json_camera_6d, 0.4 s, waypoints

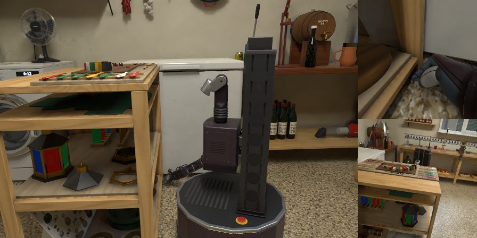R -110 456 1846, -65 75 13, -11 -27 96, 0, tips 13 33 105, 15 41 105, 5 37 55, -9 35 49, -18 35 44. Base. Camera 944, -2 -96 -27
{"arm": {"position": [-0.110, 0.456, 1.846], "rotation": [-0.751, -0.609, -0.255, -0.111, -0.265, 0.958], "gripper": 0.000, "thumb": [0.013, 0.033, 0.105], "index": [0.015, 0.041, 0.105], "middle": [0.005, 0.037, 0.055], "ring": [-0.009, 0.035, 0.049], "little": [-0.018, 0.035, 0.044]}, "base": [0.000, 0.000, 0.000]}

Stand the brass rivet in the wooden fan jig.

{"arm": {"position": [-0.110, 0.458, 1.846], "rotation": [-0.752, -0.608, -0.255, -0.111, -0.265, 0.958], "gripper": 0.012, "thumb": [0.012, 0.022, 0.104], "index": [0.013, 0.058, 0.105], "middle": [0.005, 0.037, 0.062], "ring": [-0.009, 0.034, 0.055], "little": [-0.018, 0.034, 0.048]}, "base": [0.000, 0.000, 0.000]}
